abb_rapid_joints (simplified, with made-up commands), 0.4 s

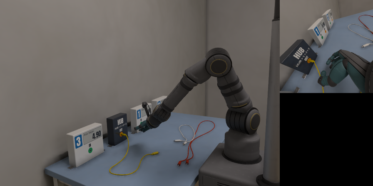R joints -67 23 -49 126 96 -20 40, 531 69 101, 83 28 -49, 8 -92 -39, 14, tips 14 21 90, 14 58 92, 5 37 62. Torso joints 536. Base. Camera -94 935 489, 56 -81 -18, -83 -56 -5
MoveAbsJ [-66.5,23.3,-48.7,126.1,95.9,-20.3,39.6], v10, fine, tool0;
g_MoveTo 13.9;
Set_thumb [14.0,20.7,90.2];
Set_index [14.2,57.9,91.6];
Set_middle [5.5,36.6,61.8];
Set_torso [535.7];
Set_base [0.0,0.0,0.0];

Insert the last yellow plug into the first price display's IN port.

MoveAbsJ [-60.7,28.4,-35.9,114.1,130.0,-42.5,20.5], v150, fine, tool0;
Set_thumb [14.1,21.3,90.0];
Set_index [14.3,58.4,91.8];
Set_middle [5.5,36.6,61.9];
Set_base [0.3,0.0,0.0];
